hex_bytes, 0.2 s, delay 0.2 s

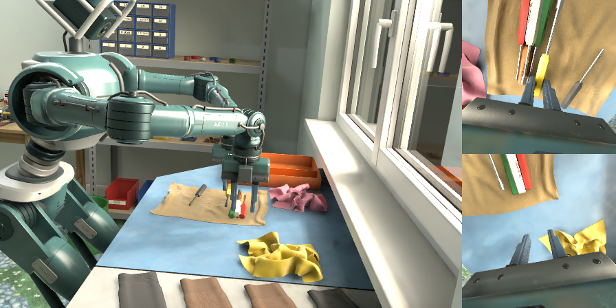R 55 425 1026, 1 100 1, 100 0 -7, 36. L 23 462 1255, 1 100 0, -100 1 7, 17. Base. Camera 1242, 2 28 96, 100 -6 0

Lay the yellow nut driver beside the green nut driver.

800800800800800800AD38087F5833800800800FFB800800800
